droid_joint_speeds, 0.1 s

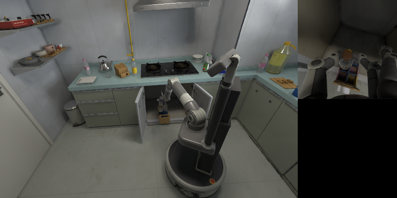R joints 41 66 -7 86 6 -25 102, 606 -590 448, 50 -58 -64, -74 -67 3, 23, tips 0 -25 175, 30 95 176, 0 21 178, -30 99 175. Torso joints 446. Base. Camera 18 868 1605, 38 -71 -59, -90 -44 -6

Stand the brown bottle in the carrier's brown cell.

[0.01, 0.17, 0.00, -0.11, 0.02, -0.08, 0.03, 0.95, 0.000, 0.000, 0.000, 0.000, 0.000, 0.000, 0.000, 0.000, 0.000, 0.000, 0.000, 0.000, -0.003, 0.000, 0.000, 0.00]
